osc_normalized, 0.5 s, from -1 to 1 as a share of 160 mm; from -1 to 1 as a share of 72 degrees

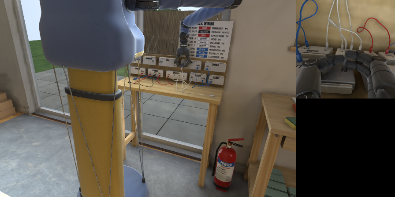R 726 -305 1006, 9 0 -100, 0 100 0, 1, tips 0 -14 159, 15 8 160, -15 11 161. Camera -963 -661 1377, 86 34 -37, 38 -93 1

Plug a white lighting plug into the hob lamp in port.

[0.027, -0.006, 0.001, 0.000, 0.000, 0.000, 1.00, 0.000, 0.000, 0.000, 0.000, 0.000, 0.000, 0.000, 0.000, 0.000]
